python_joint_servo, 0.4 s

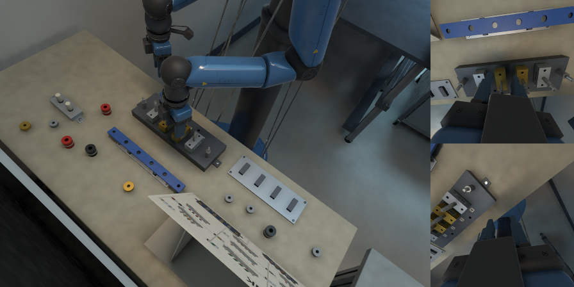R joints -41 -14 115 0 -101 41, 280 -41 923, 0 0 -100, 0 -100 0, 36. L joints -9 -22 116 0 -94 22, 297 180 895, 0 -1 -100, 23 -97 1, 43. Torso joints 817. Base. Camera 444 647 1588, -29 -46 -84, -93 36 13
right.servo_j([-0.714, -0.248, 2.013, 0.002, -1.762, 0.711])
right.gripper.move(0.036)
left.servo_j([-0.156, -0.380, 2.025, 0.006, -1.641, 0.391])
left.gripper.move(0.043)
torso.move(0.817)
base.move(0.000, 0.000, 0.000)

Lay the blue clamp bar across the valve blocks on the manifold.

right.servo_j([-0.715, -0.249, 2.014, 0.002, -1.762, 0.712])
left.servo_j([-0.063, -0.219, 1.907, -0.002, -1.689, -0.430])
